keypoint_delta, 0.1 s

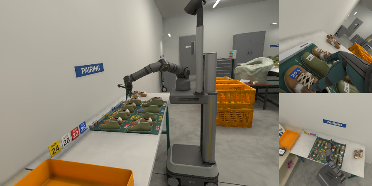R -139 359 1276, -22 97 5, 25 1 97, 73, tips 13 -4 105, 17 82 105, 3 82 105. Base. Camera 464, -2 24 97, 100 9 0

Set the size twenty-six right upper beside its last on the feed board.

R514479565508502495510500504t500500500i500500500m500500500 B500500500
